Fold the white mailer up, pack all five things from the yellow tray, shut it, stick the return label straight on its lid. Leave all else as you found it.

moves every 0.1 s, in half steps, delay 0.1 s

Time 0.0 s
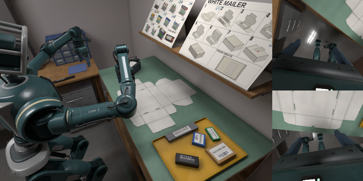C538 R477632429501600501569500428110e484608360 L400621490499600500569501428110e334599503

hold
R500494500 L500494500
R500480500e500482500 L500480500e500482500
R500464500e500464500 L500464500e500464500
R500452500e500452500 L500452500e500452500
R500450500e500452500 L500450500e502452500
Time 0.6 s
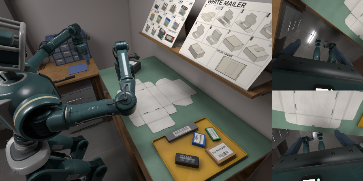C538 R477625429501600501569500428110e483602361 L400614490499600500569501428110e334593503

R500452500e500452500 L500452500e500452500
R500462500e500458498 L500462500e498458502
R500480500e500476498 L500480500e496476501
hold
hold
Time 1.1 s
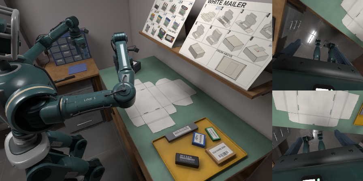C538 R477617429501600501569500428110e484594360 L400606490499600500569501428110e334584503

hold
hold
hold
B504500494
B514501480
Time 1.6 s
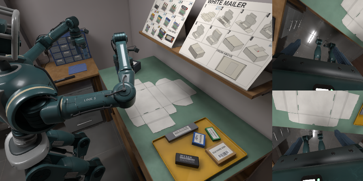C538 R477617428501600501569500427110e484594360 L400606490500600500569501428110e335584504

B527502462
B539503447
B547503437
B550503432
B549502432
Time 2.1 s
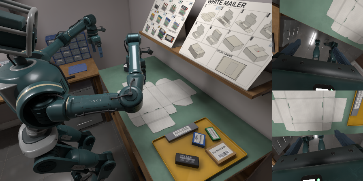C538 R502617418501600501552500414110e493594351 L440606494499600500552501415110e373584520

B544502439
B536502451
B524502467
B511501484
hold
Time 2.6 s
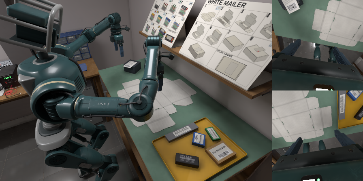C538 R516617409500600501540500408110e499594342 L465606492499600500540501409110e407584527

hold
hold
hold
hold
hold
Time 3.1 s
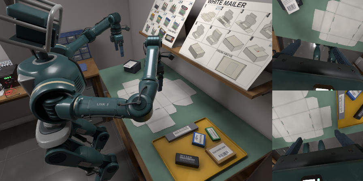C538 R515617408501600500540500408110e498594342 L464606492500600500541501409110e407584527

hold
R500500502
R497502505503502503500
R491504512507504506500
R485508519510508508500e500500498
R481508529514510511500e500496498
R476508534517514516500e500498498
